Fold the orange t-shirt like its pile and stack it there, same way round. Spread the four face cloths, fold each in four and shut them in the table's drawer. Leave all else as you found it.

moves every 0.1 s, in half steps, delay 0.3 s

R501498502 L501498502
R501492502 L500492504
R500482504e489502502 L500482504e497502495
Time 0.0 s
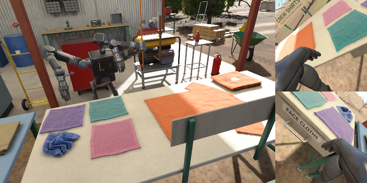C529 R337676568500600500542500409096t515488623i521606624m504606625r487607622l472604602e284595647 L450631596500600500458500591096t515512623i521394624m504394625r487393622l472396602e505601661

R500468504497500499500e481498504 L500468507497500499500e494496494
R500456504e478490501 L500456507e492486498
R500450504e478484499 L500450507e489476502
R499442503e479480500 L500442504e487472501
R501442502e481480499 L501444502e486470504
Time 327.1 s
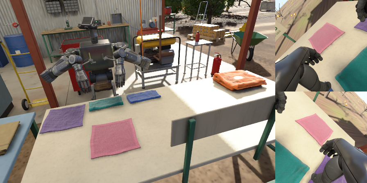C529 R402634514505600501544499410065t515507624i521587625m504587625r488587622l473587610e319619553 L456634528495600498496502600065t515493624i521413625m504413625r488413622l473411609e510622601

B500494500
B500484500
B500473500
B500462500
B499453500
R496498500499500498500 B499444500
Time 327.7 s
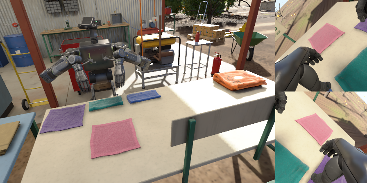C529 R400634513504600501544499410065t515507624i521587625m504587625r488587622l473587610e313619551 L454634527494600498496502600065t515493624i521413625m504413625r488413622l473411609e504622599

B499440500
L499498503 B500437500
B499435500
B499436500
B499437500
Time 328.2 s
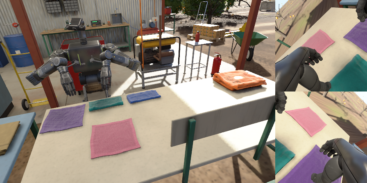C529 R375634507505600501544498410065t515507624i521587625m504587625r488587622l473587610e291619546 L429634521495600498496502600065t515493624i521413625m504413625r488413622l473411609e482622594

B500442501
B500449500
R504498502 B500458500
B499467500
B500479501
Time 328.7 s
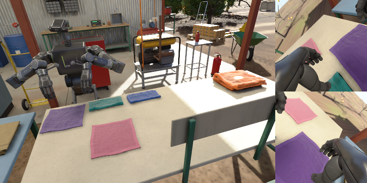C529 R340634499506600501544498410065t515507624i521587625m504587625r488587622l473587610e255619537 L393634513495600498496502600065t515493624i521413625m504413625r488413622l473411609e445622585

B500491500
hold
hold
hold
hold
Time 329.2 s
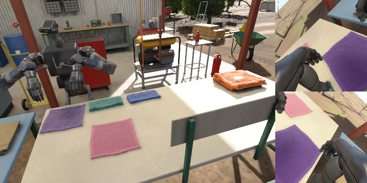C529 R328634496506600501544498410065t515507624i521587625m504587625r488587622l473587610e245619534 L381634510495600498496502600065t515493624i521413625m504413625r488413622l473411609e436622583

hold
hold
hold
hold
R500528496498502501500 L500528493499502498500
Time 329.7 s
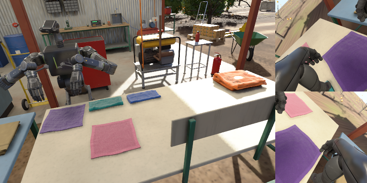C529 R329634496505600501544498410065t515507624i521587625m504587625r488587622l473587610e245619535 L382634510495600498496502600065t515493624i521413625m504413625r488413622l473411609e436622583

R500556488 L500556484
R500578484499504503500 L500578477501504497500
R499574482499504503500 L500574477501504497500
R500576484499504503500 L500576477501504497500
R501576486498504504500 L500574479498504497500
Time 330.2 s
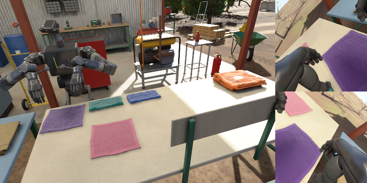C529 R329641494505600500543498410065t515507624i521587625m504587625r488587622l473587610e245624536 L382641508496600498497502600065t515493624i521413625m504413625r488413622l473411609e435626584

R501574486 L500574479498504497500
R501574486498504504500 L500574479
R500574484e503524510 L500574477501502497500
R501570486498504501500 L501570478500502496500
R498552489498502501500 L501552486499502498500
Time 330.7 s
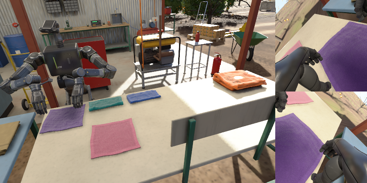C529 R329659490502600499541498409065t515507624i521587625m504587625r488587622l473587610e245630538 L383659502498600498500502600065t515493624i521413625m504413625r488413622l473411609e433633585

R499532498 L500534496
R499518503 L501518502e502504503
R499514503 L499516503
R499510503
hold
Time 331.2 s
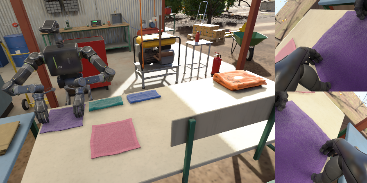C529 R329674487501600498539498408065t515507624i521587625m504587625r488587622l473587610e246636541 L383674497500600499502501600065t515493624i521413625m504413625r488413622l473411609e430639586

hold
Rt500503500i500496500m500497500r500498500l500501499 Lt500497500i500504500m500503500r500502500l500501500
Rt500505500i500494500m500495500r500495500l500499499 Lt500494500i500506500m500505500r500504500l500503500
Ri500494500l499499499 Lr500504500l500503500
Rt500506500i500494500m500495500r500495500l499501499 Li500505500m500505500r500505500l500504500
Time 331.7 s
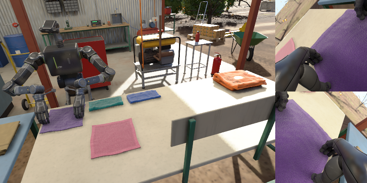C529 R329675487501600498539498408065t515507624i521586625m504587625r488587622l473587610e246637541 L383676497500600498502502600065t515494624i521413625m504413625r488413622l473411609e430639586

Ri500495500m500495500r500495500 Lt500495500i500505500m500504500r500505500l500504500
Rt501506500i500495500m500495500r500495500l499503498 Lt500495500i500505500m500504500r500505500l500504500
Ri500495500m500495500r500495500l499508498 Lt500495500i500505500m500504500r500505500l500504500
Rt501506500m500495500r500495500 Lt501495500i500505500m500504500r500505500l500504500
Ri500496500m500495500r500495500 Lt501495500i500505500m500504500r500506500l500504500
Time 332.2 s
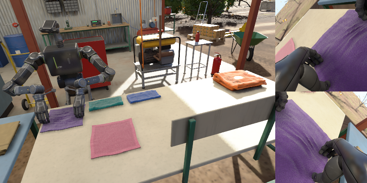C529 R329675487501600498539498408053t514510624i521578625m504579625r488579622l473583611e246637541 L383675497500600498502502600053t514489624i521421625m504420625r488420622l473418609e430639586

Rt500506500i500496500m500495500r500495500 Lt501495500i500505500m500504500r500506500l500504500
Ri500496500m500495500r500495500 Lt500495500i500505500m500504500r500506500l500504500
Rt500505500i500496500m500495500r500495500 Lt500495500i500505500m500504500r500506500l500504500
Rt501505500i500496500m500495500r500495500 Lt500495500i500505500m500504500r500506500l500504500
Rt501505500i499496500m500495500r500495500 Lt500495500i500505500m500504501r500506500l500504500
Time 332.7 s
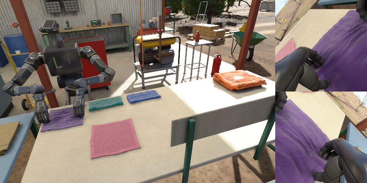C529 R329675487501600498539498408044t515514624i521573625m504573625r488572622l472590609e246637541 L383675497500600498502502600044t515485624i521426625m504426625r488428622l473423609e430639586

Rt501505500i499496500m500495500r500495500 Lt500495500i500505500m500504501r500506500l500504500
Rt500505500i500496500m500495500r500495500 L502506503t501495500i500505500m500504500r500506500l500505500
Rt500505500i500496500m500495500r500494500 Lt501495500i500506500m500505500r500506500l500505500
Rt500505500i500496500m500495500r500495500 Lt501495500i499506500m500505500r500506499l500505500
Rt500505500i500495500m500495500r500494500 Lt500495500i499506500m500505500r500506499l500505500
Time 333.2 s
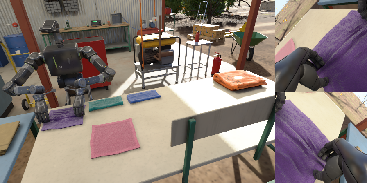C529 R329675487501600498539498408034t515517624i521567625m504566625r488564622l472590609e246637541 L383675497499600498502502600033t514480624i521432626m504431625r488437622l473430609e430639586

Rt500505500i500495500m500495500r500494500 Lt500495500i500507500m500505500r500506500l500506500
Rt501505500i500495500m500495500r500494500 Lt500494500i500507499m500505500l500506500
Rt501505500i500495500m500495500r500494500 Lt500494500i500508499m500505500r500505500l500506500
Rt500506500i500494500m500494500r500494499 Lt500493500i500507499m500505500r500506500l500506500
Rt500506500i500494500m499494500r500494499 Lt500493500i500506500m500505500l500506500
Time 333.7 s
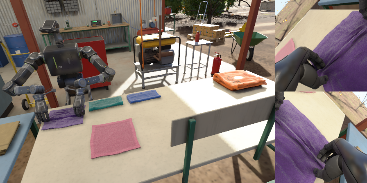C529 R329675487501600498539498408023t515521624i521561626m504558626r488555622l472590609e246637541 L383675497499600498502502600019t515474625i521441626m504439626r488447622l472439610e430639586

Rt500506500i500494500m499494500 Lt500493500i500506500m499505500l500506500
Rt500507500i500493499m500493499 Lt500492500i499507499m499506500l500506500
Rt500507500i500493499m500493499 Lt500491499i499507498m500506499
Rt500508500i499494499 Lt501496499m500507499
Rt501513497i499494498m500496498 Li500504499m500507499
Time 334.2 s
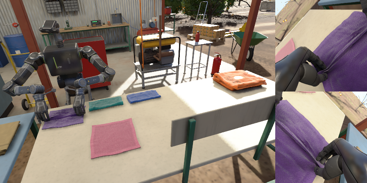C529 R329675487501600498539498408011t515526625i522553626m504552626r488548621l472590609e246637541 L383675497499600498502502600008t514469626i522447626m504445626r488453622l472448610e430639586

Rt503531489i498485494m501490495l500499500 Lt502484496i499508497m500504498
Rt505545478i497478488m502486492l500498501 Lt504467488i498516493m501507495l500501500
Rt506546475i497477487l500498501 Lt506453477i497523488m502511493
Rl500497501 Lt508451473i497526487m501513493
Rt506543477m502486492l500499500
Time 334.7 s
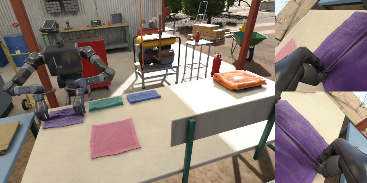C529 R329675487501600498539498408003t515530625i521548625m503548626r488547621l472590609e246637541 L382675497499600498502502600005t514469626i521449626m503449626r488453622l472450610e430639586

hold
Ri497475487 Lt507453473
Rt506543476
hold
Rt506544476i497475486
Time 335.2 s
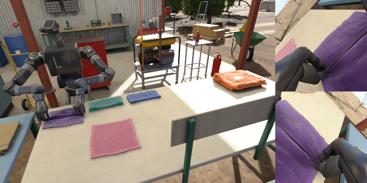C529 R329675487501600498539498408001t516533624i521549625m504548626r488547621l472585610e246637541 L382675497499600498502502600002t514465625i522449626m504448626r488453622l472451610e430639586

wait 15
R497498499 L504498502
R497488499502500499500 L504488502
R498480501 L504480502501500502500
R497474502501500497500 L502472503499500503500
R498470504 L502470503499500503500
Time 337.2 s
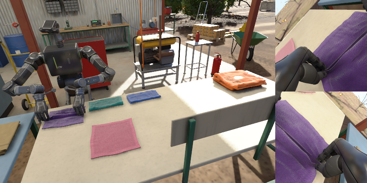C529 R329675487501600498539498408000t515534624i521549625m504549626r488547621l472585610e246636541 L382675497499600498502502600002t514465625i522448626m504448626r488453622l472451610e430638586

R497472502501500497500 L502472503
R498472501 L501474502501500502500
R498472501501500497500 L499472503
R498460501 L499460505499500503500
R498448504502498499500 L499446510500498504500
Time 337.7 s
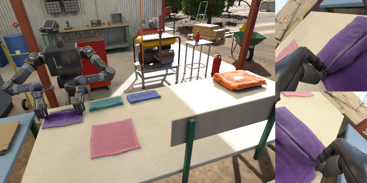C529 R329669487503600499539498408000t515534624i521549625m504549627r488547621l472585610e245635540 L383669498498600498502502600001t514465625i522448626m504448626r488453622l472451610e431637586

R498436504503496498500 L500438512502496503500
R498436504503496498500 L498438513504496502500
R498438504502496499500e500468488 L497438511501496502500
R499440503502496499500e500466488 L497438511501496502500
R499438503502494499500 L500438512501496502500
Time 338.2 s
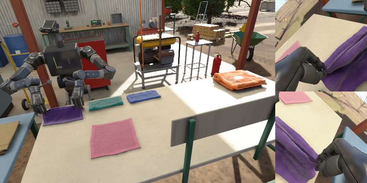C529 R329658488505600501541499409000t515534624i521549625m504549627r488547621l472585610e245631538 L382658499495600499500501600001t514465625i522448626m504448626r488453622l472451610e432633584

R499442503503496498500 L500442512501496502500
R499460503 L501460509
hold
R499496503500498500500
hold
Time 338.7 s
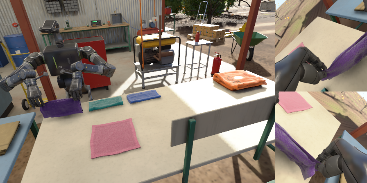C529 R329644488506600503544500410000t515534624i521549625m504549627r488547621l472586610e245623536 L382644501493600499497501600001t514465625i522448626m504448626r488453622l472451610e432627582

hold
R492496530 L493496532501500502500e513498511
R487496561 L489496562
R484496581503500501500 L487496581503500501500
R484496581 L487496581
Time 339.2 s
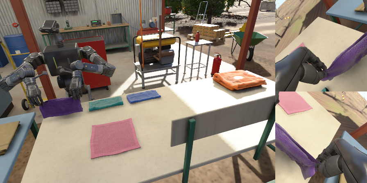C529 R329643488506600503544500410000t516534624i521549625m504549627r488547621l472586610e246622535 L382643502493600499496500600001t514465625i522448626m504448626r488453622l472451610e432626581

R483496579 L486496580503500501500
R483498579503500501500 L485496578504500502500
R483498579504500500500 L486496580
R484496581 L485496582
R486494580503500501500e483496507 L487496581504500500500
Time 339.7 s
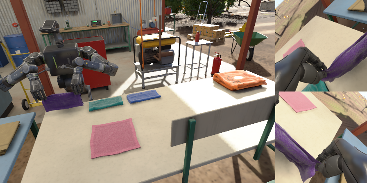C529 R325642509506600504544501410000t515534624i521549625m504549627r488547621l472586610e238625539 L377642522492600501496499600001t514465625i522448626m504448626r488453622l472451610e438628589

R485498578503500501500e487494505 L487496577
R487504558505500501500 L490502559505500501500
R491510540505500501500 L491510540505500501500
R494512526506500503500 L494514526507500500500
R496514521506500503500 L496516521
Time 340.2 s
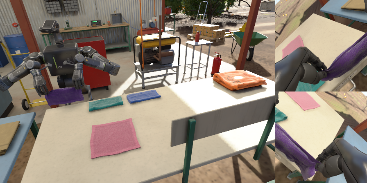C529 R321642526507600506544502410000t515534624i521549625m504549627r488547621l472586610e235624540 L374642539491600502496497600001t514465625i522448626m504448626r488453622l472451610e441629593

R499518503 L499518503504500500500
R503522482504500502500 L505520481504500500500
R508524465 L508522465e498502501
R509524463504500502500 L510524462504500500500
R509524463503500501500 L511524463
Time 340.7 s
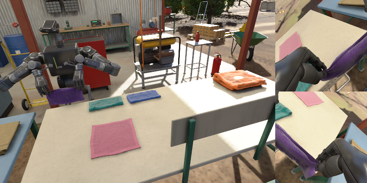C529 R320646529505599510544507410000t515534624i521549625m504549626r488547621l472586610e234626541 L373646542491599507496492600001t514465625i522448626m504448626r488453622l472451610e441631594

R509524463503500501500 L510524464503500501500
R509528460503500501500 L510528462503502501500
R510532457504500502500 L512532456504500500500
R511536455505500504500 L512536454506500499500
R510536453506500503500 L512536454506500499500
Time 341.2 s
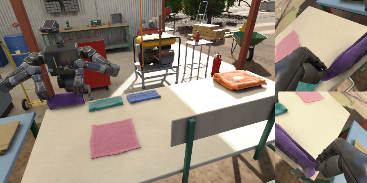C529 R323653519503599514544511411000t515534624i521549625m504549626r488547621l472587610e236629541 L376653533490599511496489599001t514465625i522448626m504449626r488453622l472451610e440632594

R511536452505500501500 L512536454504500500500
R510536453504500502500 L512536454504500500500
R511536455504500502500 L511536455504500500500
R511536455504500502500 L511536455507500500500t507452472i496528485m501514492
R508530461505500501500 L510528462
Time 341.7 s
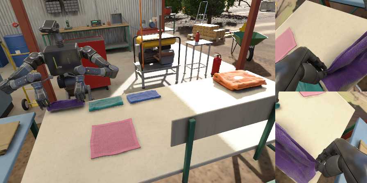C529 R326662508501598519543517411000t515534624i521549625m504549626r488547621l472587610e241632540 L379662522491598516496484599001t514465625i522449626m504449626r488453622l472451610e437635591

R507522468505500501500 L509522467504500500500
R506516474505500504500 L507516473504500500500
R507516473505500504500 L508516474507500500500m498514493
R507518473505500504500 L508518474507500500500
R507516475505500501500 L507516475506500499500
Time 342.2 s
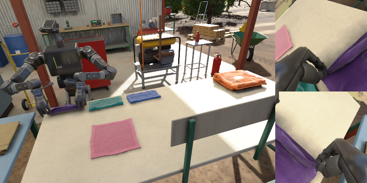C529 R328669500499597523543522412000t516534624i521549625m504549626r488547621l472587610e245633539 L381669513490597521496479598001t515465625i522449626m507449626r488453622l472451610e433636588

R503510485 L504510484
hold
R498498501
L499496503
hold
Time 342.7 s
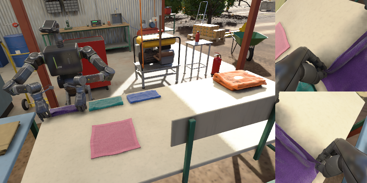C529 R329673494497596527543526413000t516534624i521549625m504548626r488547621l472587610e250633538 L382673508490596526496474596001t514465625i522449626m506449626r488453622l472451610e429636584

R499498498498500501500t505538480i497480489m501490493r499503501 L500496500t506457478i497523489m499510494r499497500l499497501
R499496498497500499500t501514494i500502499m500510500r498518503 L501496497496500500500t502482492i499501498m498492499r499484502l497484503
R500496496495500499500t500484501i500528502m500532502r498533502l501500500 L502496496t500515500i500475501m498474501r498467501l499472502
R500496496494500497500t499472501i500532501m500534501r498532500l501502499 L502496496493500500500t500530499i499469500m498471500r499469500l501467499
R502496496t499466501i498529499m500524498r500523498 L501496495t501535499i499473498m499476499r501481499l502476497
R502496496496500498500t499481500i499517498m500513497r501510498 L501496495493500500500t500521499i499483498m499485499r502489498l502486497
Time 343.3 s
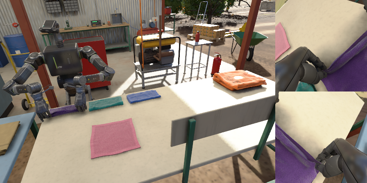C529 R329673494497597526543525413003t516536623i522553626m504554626r487557623l472587610e250633538 L382673507490597524496476597004t514464625i522445627m506444626r486444623l470442612e429636584

R501494495494500497500t500495499i500507499m500505498r502505499 L501496495494500501500t500506500i500493499r502493499
R501496495494500497500 L501496497494500501500t500499500m500497500
R502496496494500497500l499503499 L501496497495500499500t500498500r500498500
R502496496495500499500r500501500 L501496495495500499500
R500496496495500499500 L501496495493500500500
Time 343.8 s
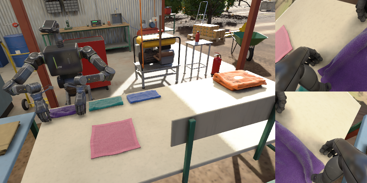C529 R330672492499598521543519412065t515506624i521587625m504587625r487586622l473585610e249634538 L383672505490598519496480598067t515495624i521413625m504413625r488414622l472412609e430636585

R500496496494500497500 L501496495494500501500
R501492490493500495500 L502492492493500500500
R503484482490500494500 L504484484488500500500
R505478476488500495500 L507478475486500499500e506490499
R506476474487500494500e500490496 L508478474484500500500
